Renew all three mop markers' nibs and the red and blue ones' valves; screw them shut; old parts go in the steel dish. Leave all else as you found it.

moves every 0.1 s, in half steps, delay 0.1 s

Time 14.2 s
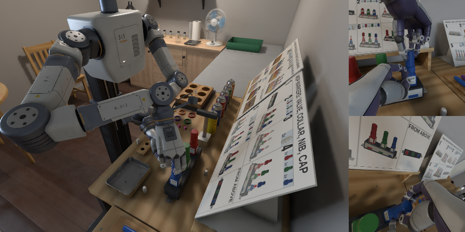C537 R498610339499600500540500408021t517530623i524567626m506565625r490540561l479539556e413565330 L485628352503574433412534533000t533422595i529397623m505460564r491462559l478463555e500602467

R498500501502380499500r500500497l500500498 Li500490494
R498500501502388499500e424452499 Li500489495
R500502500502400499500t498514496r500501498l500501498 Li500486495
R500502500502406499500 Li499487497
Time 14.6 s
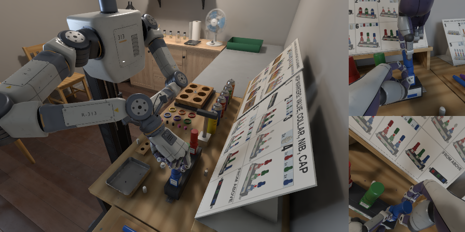C537 R498610339499600500592501462021t516530624i524566626m507565625r490540558l479540553e396557329 L485629352503574433412534534000t533422595i530397620m505460564r491462559l478463555e500602466

R498502501502410499500 Li499484496
R497502500500412497500r499501499l500501499 Li499486497
R499502498502410499500 L511502502i499485496
R500502500502408499500e534510496 L511502505
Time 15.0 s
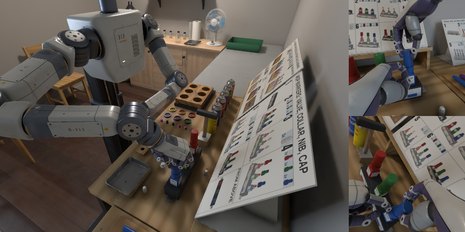C537 R497610339500600499598500520021t513530624i524566625m507566625r490541557l478541552e393554329 L484629352502574433412534534000t533422595i529396621m505460564r491462559l478463555e500602467

R501500502501404502500t503514495r500501499 L508502509i499485496
R501500502500394500500 L504500512i500487496
R500500500500386500500 L497500519i501499501
R500500500502380499500e608522505 L495500521i501507504
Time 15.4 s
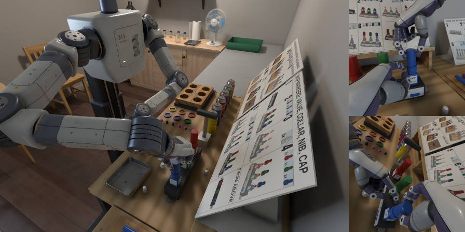C537 R498610339500600499565500576021t514528624i524565625m507564625r490542556l478541551e402557328 L485629354503574433412534533000t533422595i528380617m505460564r491462559l478463555e500603468

R500500500501376502500e615506510 L497502517i501509504
R503500500500376503500
R502500499498378501500e611492520
R500500500498378501500e598482522
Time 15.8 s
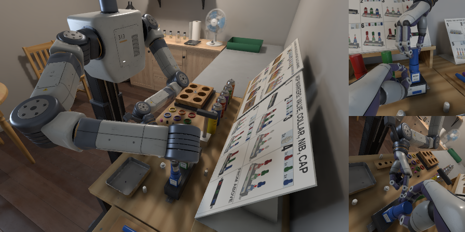C537 R498610340501600500488500599021t515528624i524565625m507564625r490542556l478541551e423560330 L485629357503575433412533534000t533422595i529390621m505460564r491462559l478463555e501604470

R500500500498378501500e587458520
R500500500497392502500t503516496i499492498m499493498r500501500e567444516 L498498501
R500500497497414502500t502513497i499493498m499495498e552438512
R499500498498448501500t500505499i500497499m500498499
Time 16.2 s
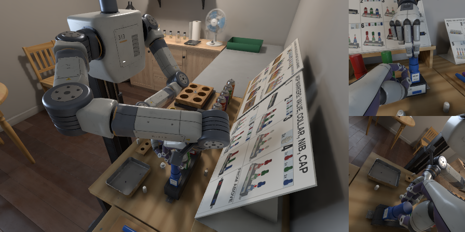C537 R498610340501600500423500564021t515528624i524565625m506564625r490543556l478541551e439553333 L485629357503575433412533534000t533422595i529390621m505460564r491462559l478463555e501604470

R499500498498476501500t499499500i500501500m501501500r500499500e512474504
Rt499497500i500503500m501503500
Rt500496500i500505500m500505500
Rt500494500i500506500m500508500r500500503l501498502
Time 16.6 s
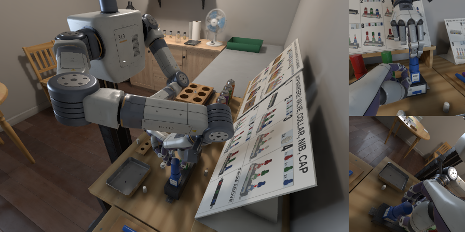C537 R497610339500600500414500550026t515525624i524567625m507566625r490542556l478541551e443547334 L485629357503575433412533534000t533422595i529390621m505460564r491462559l478463555e501604470

Rt500496500m500505500r500499504l500498505
Rt500498500r500497504l500498505
R500490500r500499505l500500502 L500500510
R500470500r500500504l501500502e499472498 L500500534
